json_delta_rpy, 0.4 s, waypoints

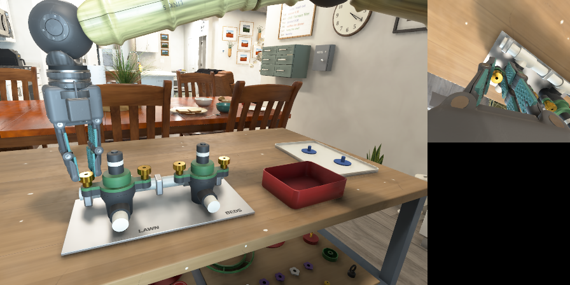R 698 394 916, 0 -1 -100, 9 -100 1, 23. Camera 221 424 1105, 79 -53 -31, -55 -83 4

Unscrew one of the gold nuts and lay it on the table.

{"arm": {"position": {"x": -5.1, "y": 10.5, "z": 0.0}, "rotation": {"roll": 0.7, "pitch": 0.1, "yaw": 50.3}, "grip": 0.15}}
